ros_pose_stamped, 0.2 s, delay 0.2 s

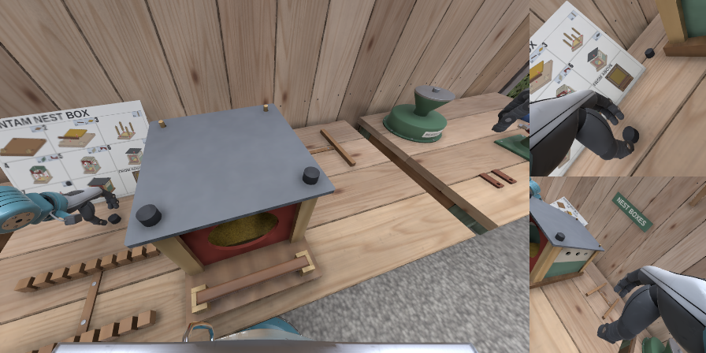R 356 -396 369, 21 15 -97, 79 55 26, 65, tips 15 7 124, 23 87 125, 6 87 125. L 425 483 44, 0 0 -100, -100 -9 0, 41, tips 15 -19 124, 24 -75 126, 7 -75 126. Base. Head 0 48. Camera 140 0 531, 67 0 -74, 0 -100 0
right_pose: {position: {x: 0.3562, y: -0.3963, z: 0.3693}, orientation: {x: 0.459, y: 0.879, z: 0.116, w: 0.058}}
right_gripper: {position: 0.0646}
right_thumb: {thumb_x: 0.0150, thumb_y: 0.0070, thumb_z: 0.1242}
right_index: {index_x: 0.0235, index_y: 0.0868, index_z: 0.1254}
right_middle: {middle_x: 0.0064, middle_y: 0.0866, middle_z: 0.1249}
left_pose: {position: {x: 0.4250, y: 0.4827, z: 0.0443}, orientation: {x: -0.739, y: 0.674, z: 0.001, w: 0.002}}
left_gripper: {position: 0.0410}
left_thumb: {thumb_x: 0.0149, thumb_y: -0.0188, thumb_z: 0.1242}
left_index: {index_x: 0.0242, index_y: -0.0747, index_z: 0.1256}
left_middle: {middle_x: 0.0068, middle_y: -0.0748, middle_z: 0.1255}
base: {forward: 0.0000, left: 0.0000, turn_left: 0.000}
head: {pan: 0.001, tilt: 0.838}

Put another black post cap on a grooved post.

right_gripper: {position: 0.0644}
right_thumb: {thumb_x: 0.0149, thumb_y: 0.0066, thumb_z: 0.1242}
right_index: {index_x: 0.0234, index_y: 0.0870, index_z: 0.1254}
right_middle: {middle_x: 0.0065, middle_y: 0.0864, middle_z: 0.1249}
left_pose: {position: {x: 0.4252, y: 0.4817, z: 0.0192}, orientation: {x: -0.739, y: 0.674, z: 0.001, w: 0.002}}
left_gripper: {position: 0.0413}
left_thumb: {thumb_x: 0.0150, thumb_y: -0.0185, thumb_z: 0.1242}
left_index: {index_x: 0.0242, index_y: -0.0748, index_z: 0.1255}
left_middle: {middle_x: 0.0067, middle_y: -0.0744, middle_z: 0.1255}
base: {forward: -0.0002, left: -0.0002, turn_left: 0.000}
